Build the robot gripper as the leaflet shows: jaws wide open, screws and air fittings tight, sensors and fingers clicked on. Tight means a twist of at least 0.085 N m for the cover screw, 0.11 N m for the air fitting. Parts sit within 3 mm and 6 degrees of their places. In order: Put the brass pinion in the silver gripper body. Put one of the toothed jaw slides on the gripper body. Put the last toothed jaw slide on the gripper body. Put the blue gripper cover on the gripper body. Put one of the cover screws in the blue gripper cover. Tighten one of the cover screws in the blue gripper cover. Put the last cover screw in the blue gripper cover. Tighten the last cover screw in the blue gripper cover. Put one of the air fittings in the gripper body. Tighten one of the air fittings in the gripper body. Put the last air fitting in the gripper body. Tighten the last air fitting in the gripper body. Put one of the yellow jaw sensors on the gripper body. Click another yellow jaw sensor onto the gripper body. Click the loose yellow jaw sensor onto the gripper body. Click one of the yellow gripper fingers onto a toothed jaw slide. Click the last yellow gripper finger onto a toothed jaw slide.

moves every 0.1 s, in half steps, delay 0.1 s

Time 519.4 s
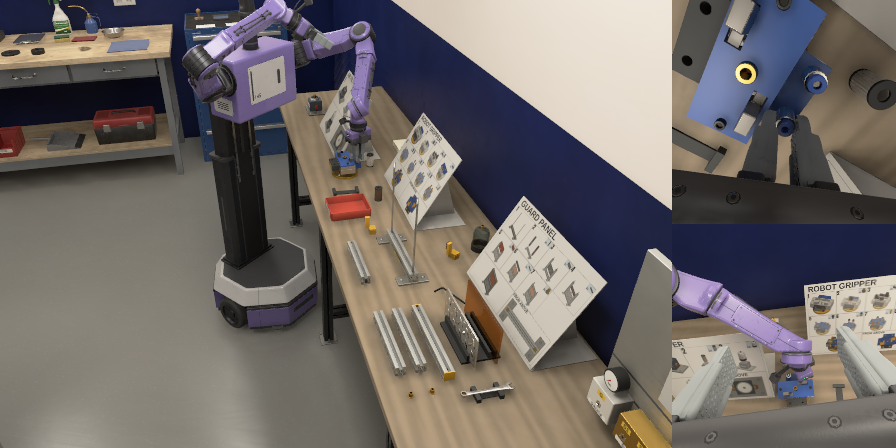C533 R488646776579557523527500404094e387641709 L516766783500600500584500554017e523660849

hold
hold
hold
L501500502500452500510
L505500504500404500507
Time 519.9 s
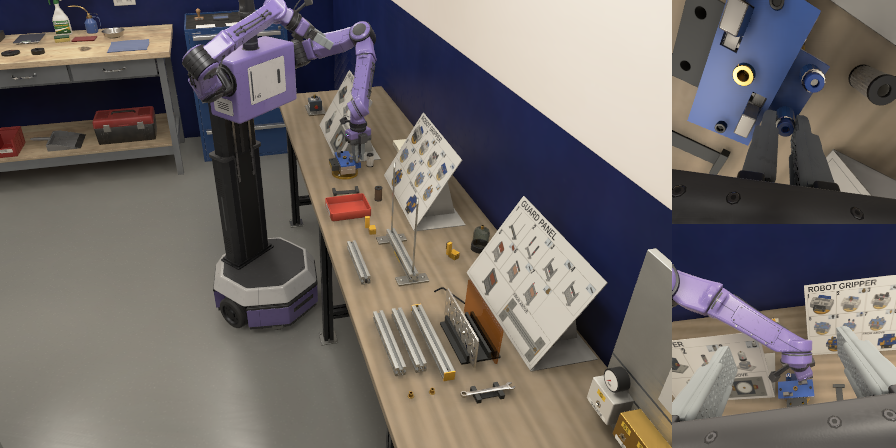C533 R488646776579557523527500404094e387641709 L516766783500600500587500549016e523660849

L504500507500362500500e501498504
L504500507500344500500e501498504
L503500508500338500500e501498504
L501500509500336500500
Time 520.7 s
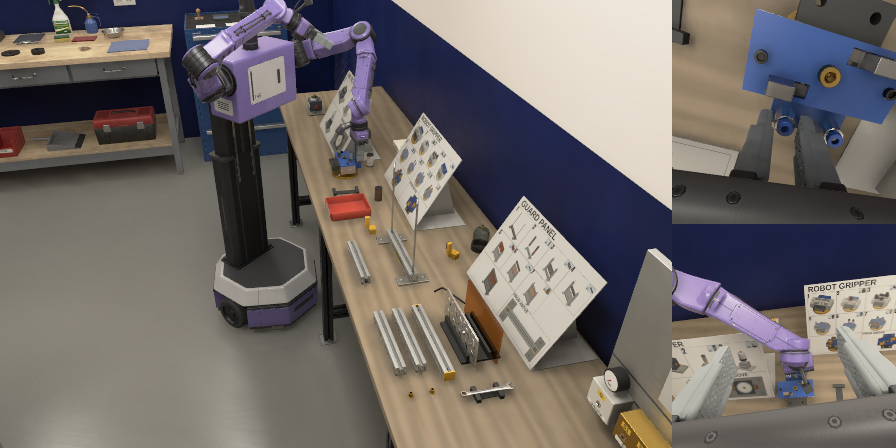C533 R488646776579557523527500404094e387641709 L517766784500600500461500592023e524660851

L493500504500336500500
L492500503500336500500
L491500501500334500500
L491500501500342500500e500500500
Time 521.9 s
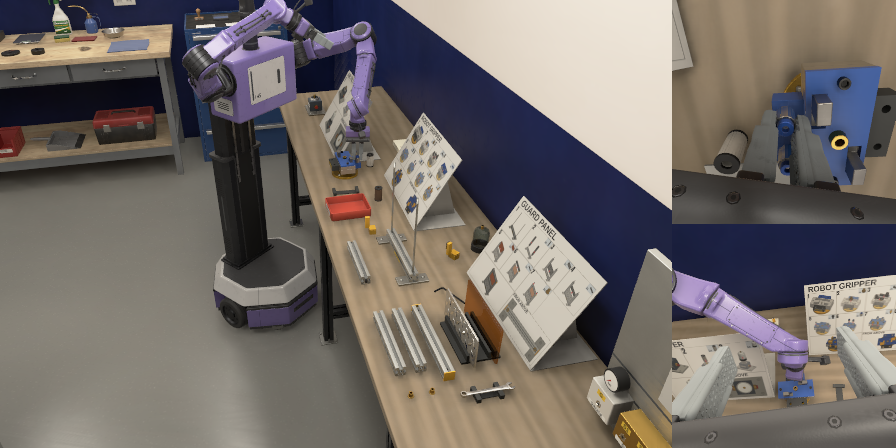C533 R488646776579557523527500404094e387641709 L516766785499600500401499514017e524661852

L506498494500666500500
L506500494500666500500
L503500493500666500500
L502500492500666500500
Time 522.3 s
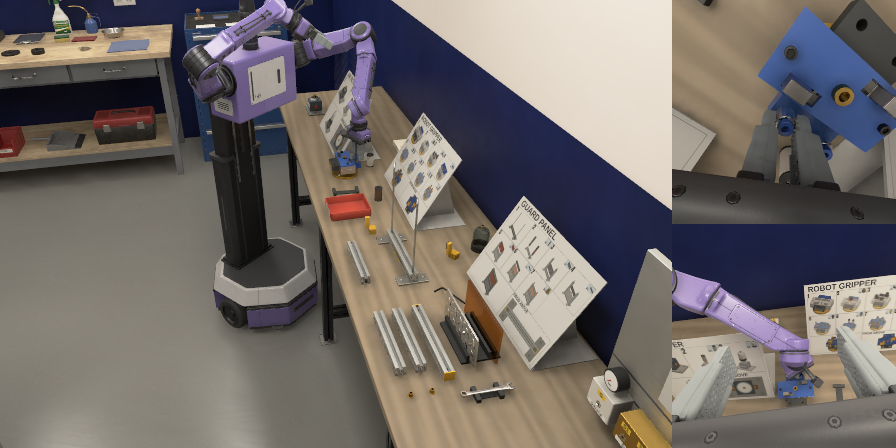C533 R488646776579557523527500404094e387641709 L517766785500600500447500585017e524660851

L499500491500666500500
L497500492500668500500
L496500493500668500500
L494500494500660500500
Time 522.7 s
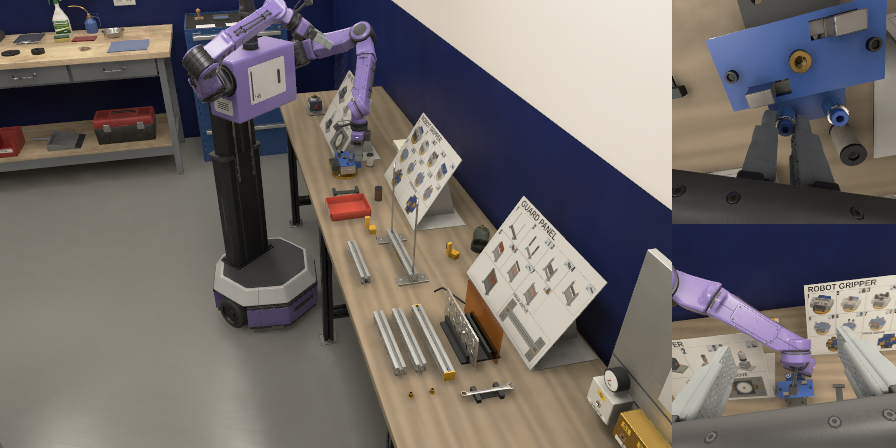C533 R488646776579557523527500404094e387641709 L517766783500600500531500595017e523660850

L495500496500618500500
hold
hold
L500500500500512500500
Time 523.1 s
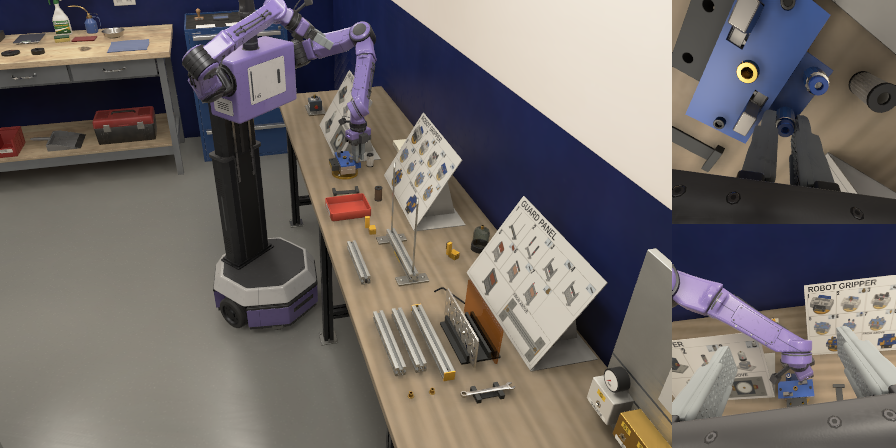C533 R488646776579557523527500404094e387641709 L516766783501600500585500553017e523660849

hold
hold
hold
L500500500500500500510
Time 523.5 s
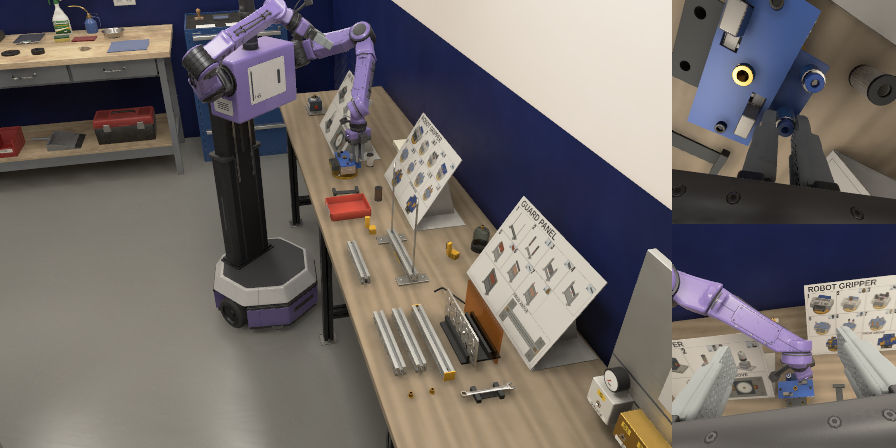C533 R488646776579557523527500404094e387641709 L516766783500600500587500549016e523660849

L500500500500500500507
L500494500
L500470500
L500440500
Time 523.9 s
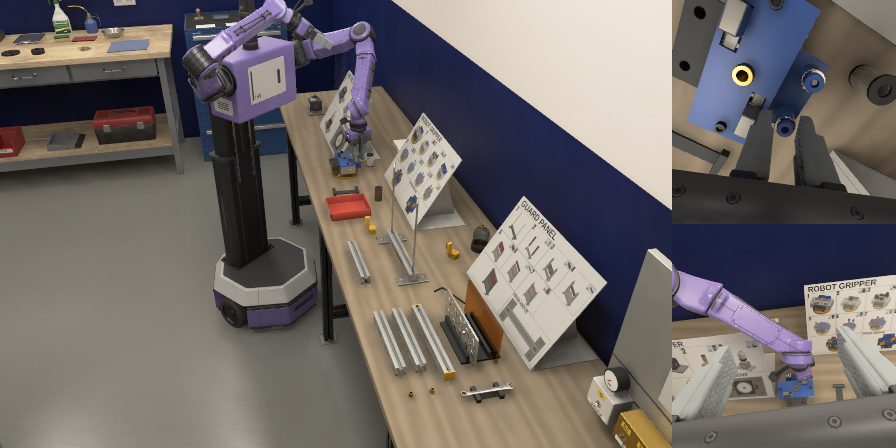C533 R488646776579557523527500404094e387641709 L516766783500600500587500549023e523660849

L501410502e487450528
L502390503501496502500e482440534
L505380504504492502500e479440538
L510376508505486504500e479444540
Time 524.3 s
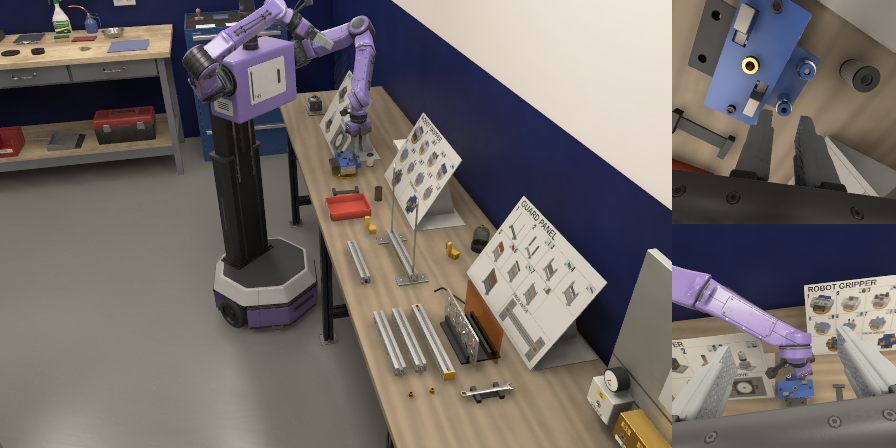C533 R488646776579557523527500404094e387641709 L517755783501600500587500549023e522654853

L518376512508476504500
L528380520509466506500
L542400530512448511500
L554424538514432514503
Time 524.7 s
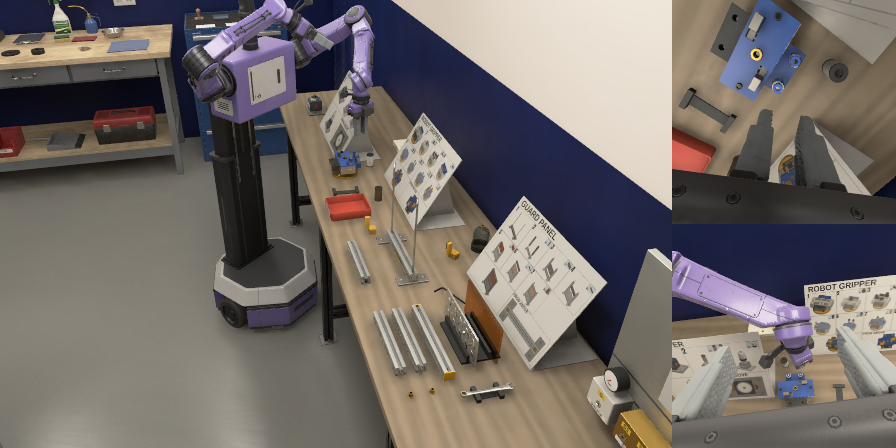C533 R488646776579557523527500404094e387641709 L519736784499600502581500558023e518646859

L563452544517420518500
L567476547516414521500
L569490546514412524500
L567496547512410526500
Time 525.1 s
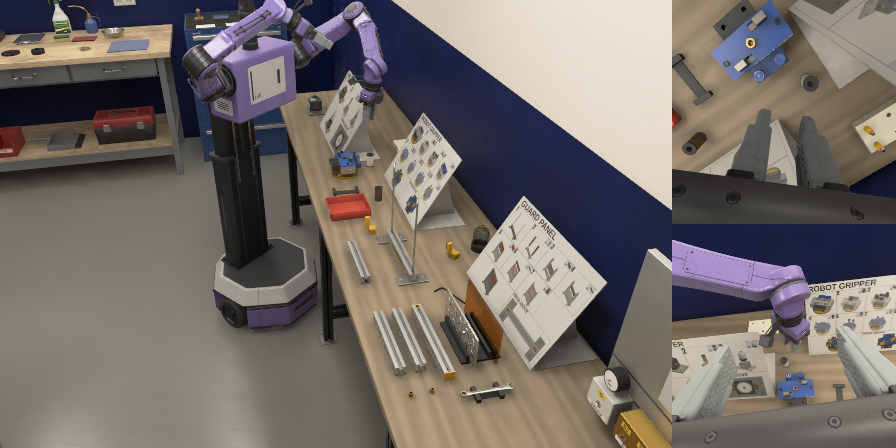C533 R488646776579557523527500404094e387641709 L528726791488599507554500584026e518644864

L566498545508410526500
L563498544505410526500
L563498544501412526500
L560498544498412526503e506528556
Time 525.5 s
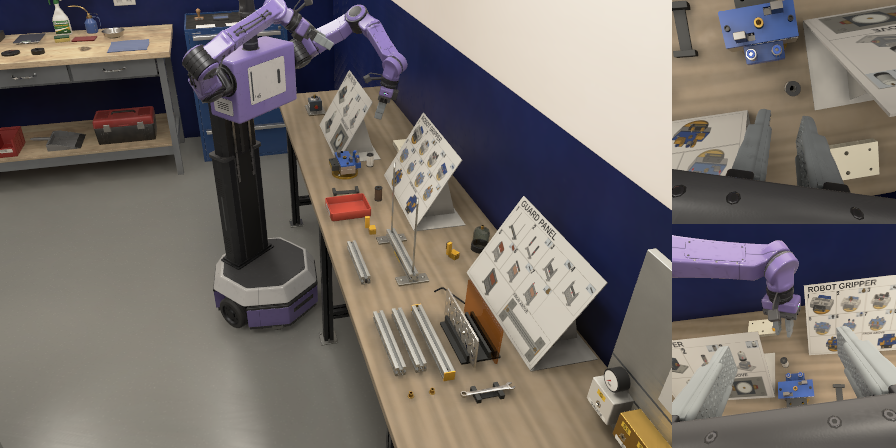C533 R488646776579557523527500404094e387641709 L538726798472596502508500600026e520649870

L559498542495412525500
L558498543492412524500
L558496543489412524500
L558498543487412523500
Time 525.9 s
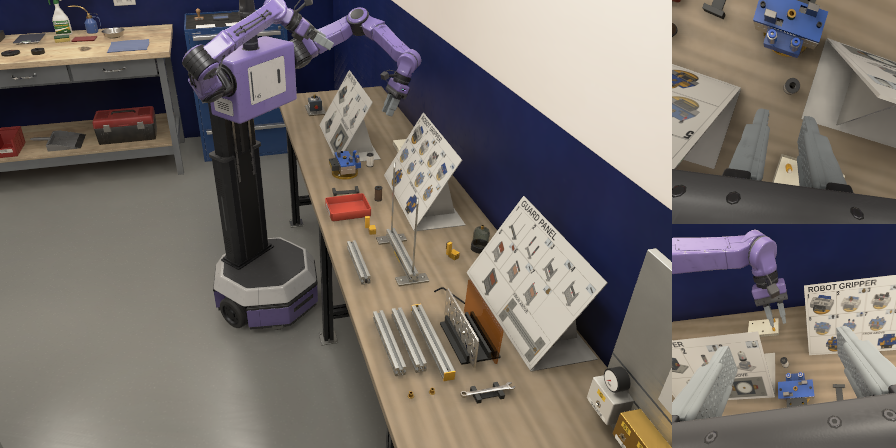C533 R488646776579557523527500404094e387641709 L547726804462591484462500592029e521653879

L558496543483410521500
L559498545481410518500
L559504545479410516500
L559516545477414513503
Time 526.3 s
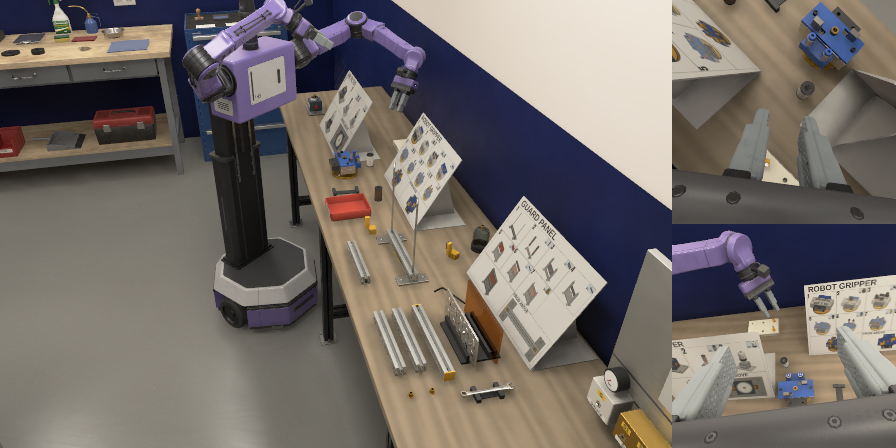C533 R488646776579557523527500404094e387641709 L556725811466584459423500564029e518660893

L555546540478420510500
L548578536480430506500
L537598526484448506500
L525604519489464502500
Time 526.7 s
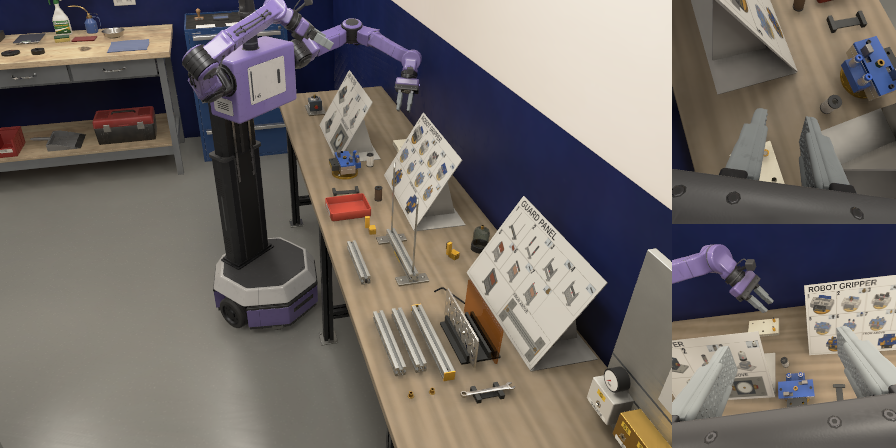C533 R488646776579557523527500404094e387641709 L565730818484577438403500526032e513671907

L515602512494478502500
L508602509497486499500
L505602504
L502600503
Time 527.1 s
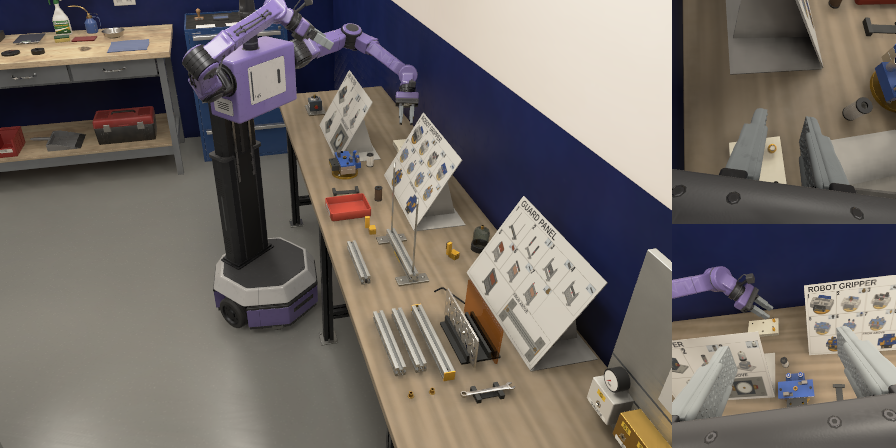C533 R488646776579557523527500404094e387641709 L568746820493573432400499510032e512676909

L501594502
L500582500
L500556500
hold
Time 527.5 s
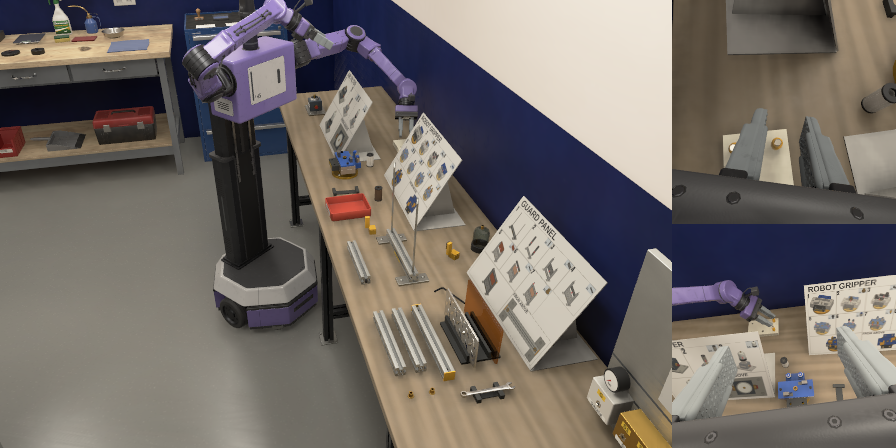C533 R488646776579557523527500404094e387641709 L568761821494573432400499508032e516678904

hold
hold
hold
hold
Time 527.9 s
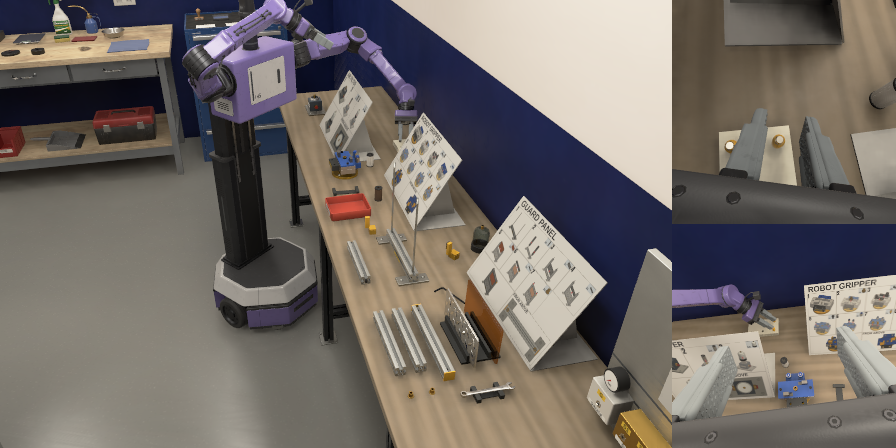C533 R488646776579557523527500404094e387641709 L568765821494573432400500508032e517678902

L499520498
L499538498
L499554498500498500500
Re500500500 L500556500e511528483
L500548500e505530489
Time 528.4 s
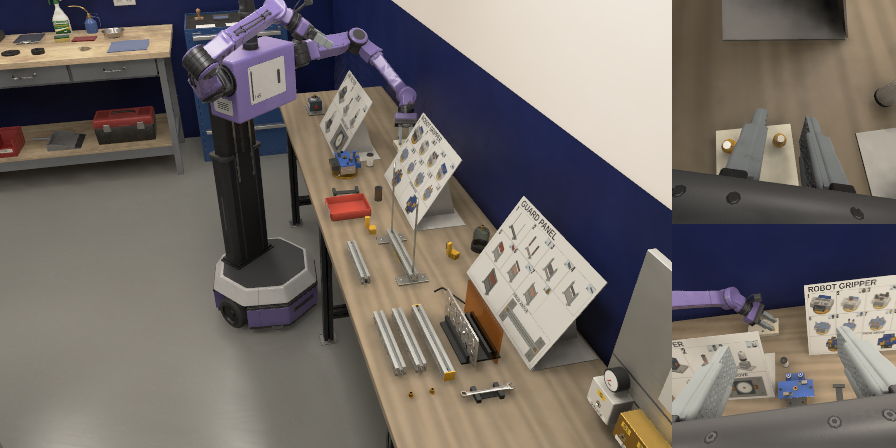C533 R488646776579557523527500404094e387641709 L568769820494573432400500508032e518680900

L500536500
hold
L500510500
hold
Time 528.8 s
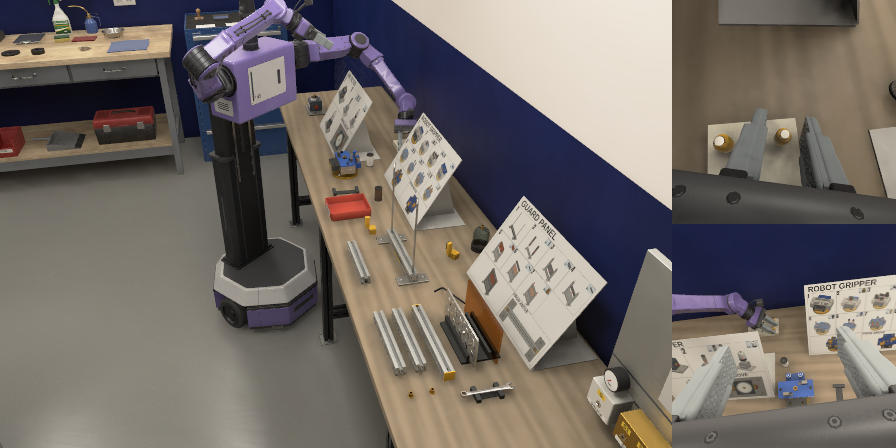C533 R488646776579557523527500404094e388641709 L568775820495573432400500507032e519684899

hold
hold
L500500500500500500468
hold
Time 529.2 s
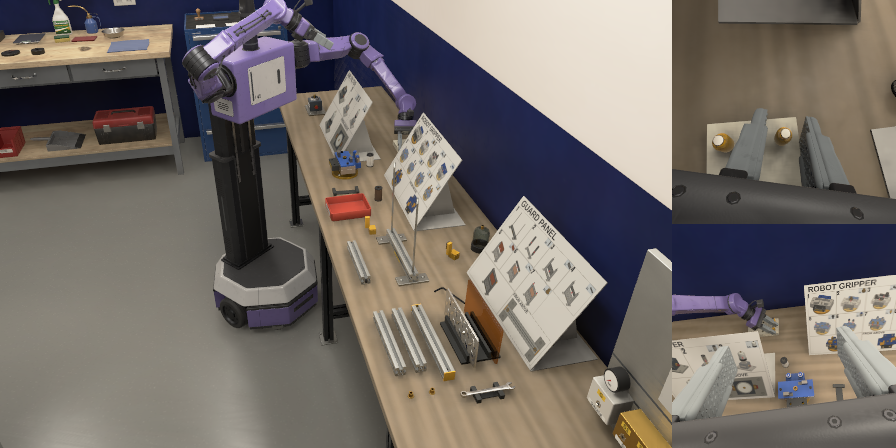C533 R488646776579557523527500404094e388641709 L568776820495573432400500507032e519684899

hold
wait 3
L500472500
L500442500
L500410500
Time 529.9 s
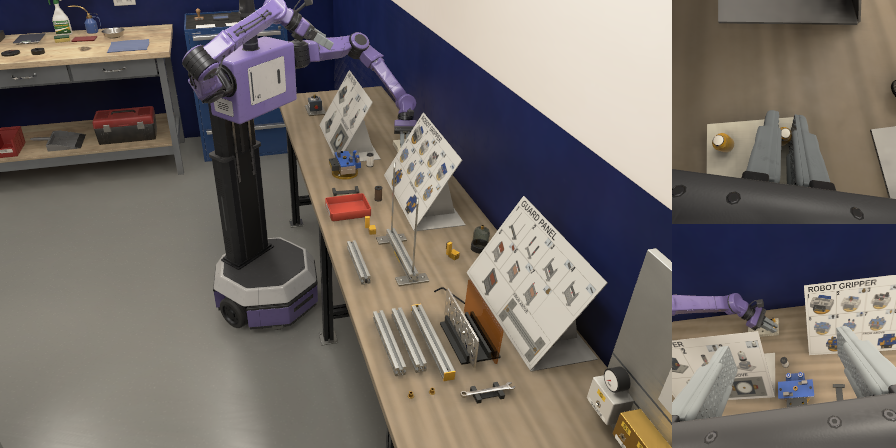C533 R488646776579557523527500404094e388641709 L568775820495573432400500507012e519684899

L497392499
L498382497
L498378497
L497378495
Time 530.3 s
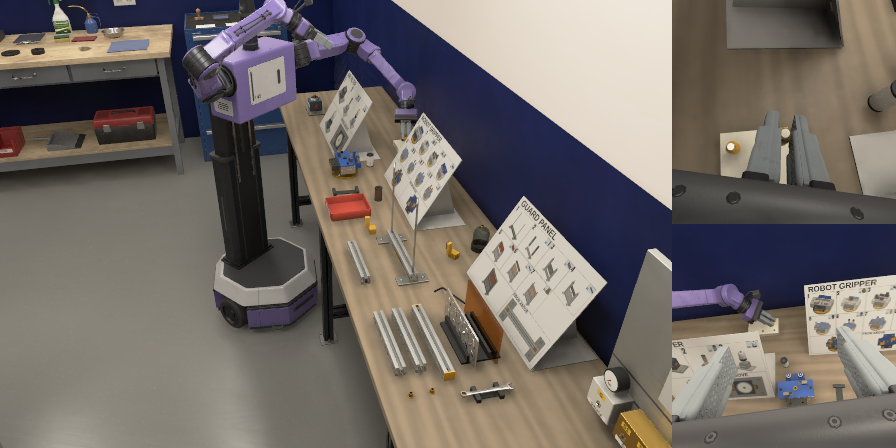C533 R488646776579557523527500404094e388641709 L568760820495573432400500507012e515680905

L497378492500498500500
L495378489
L494378484500496500500
L491378479500496500500
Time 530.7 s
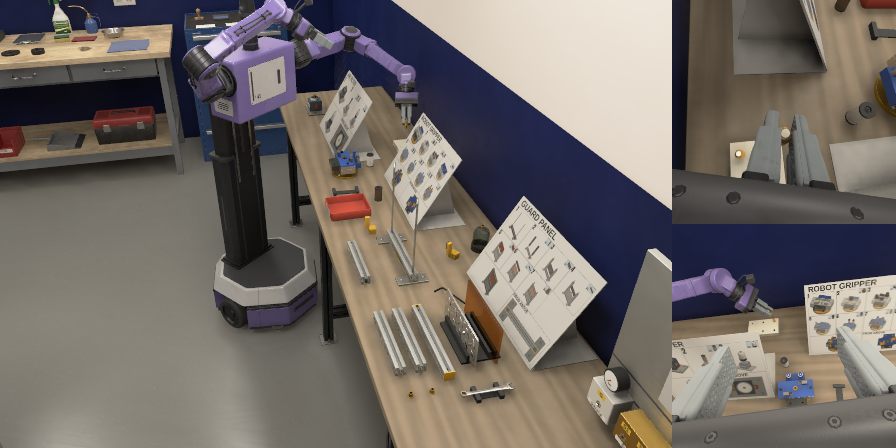C533 R488646776579557523527500404094e388642709 L568744819496573432400500507012e510679911

L488378472500494500500
L485382459500490500500
L478390442500486500500
L468418416500480500500
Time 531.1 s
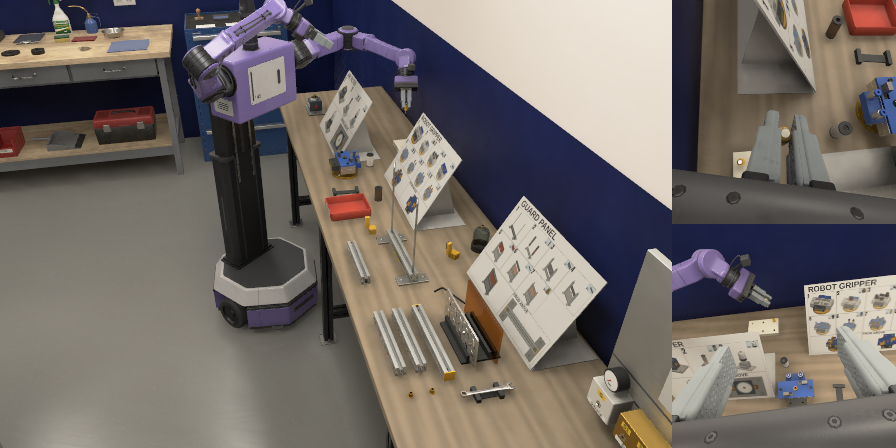C533 R488646776579557523527500404094e388641709 L567723815498573432400500503012e509678913

L455454388500474500500
L444498372498468501500
L433528367497464499500
L426548378497464499500
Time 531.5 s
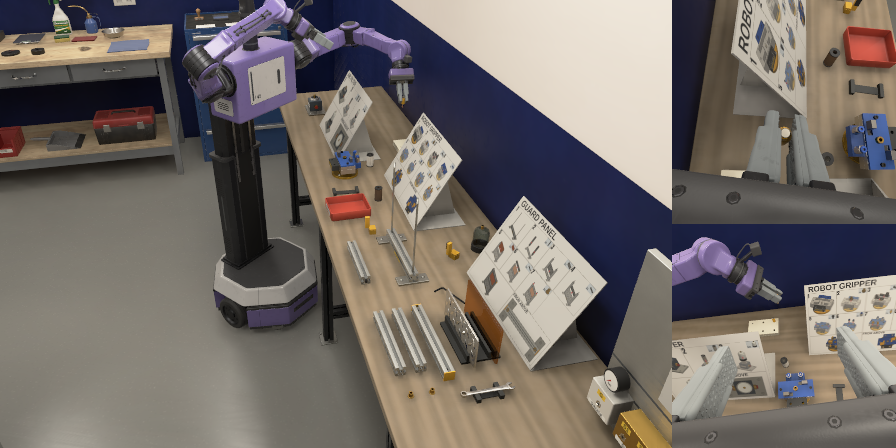C533 R488646776579557523527500404094e388641709 L561714801506574433400500491012e512672908

L423554395497466499500
L420554412497468499500e528460433
L416556424497468499500
L412558433497468499500
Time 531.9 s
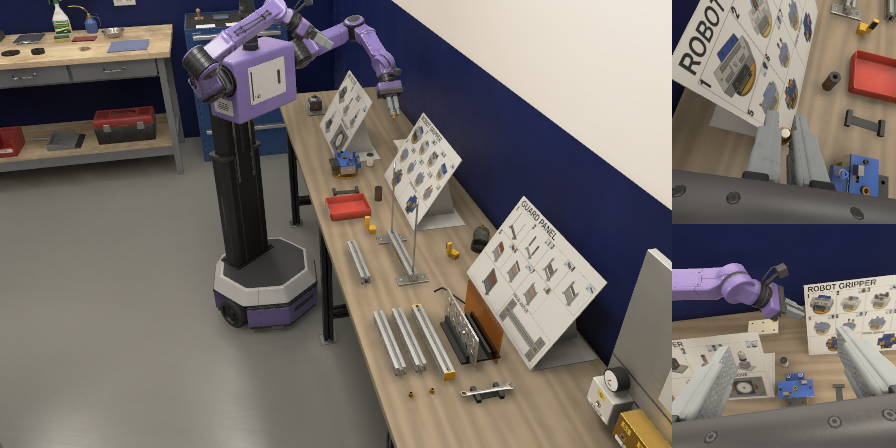C533 R488646776579557523527500404094e388641709 L551721783519574435404500472012e517664898

L407560439497468499500
L392566447498464501500
L380572453498458501500
L367576466497454499500
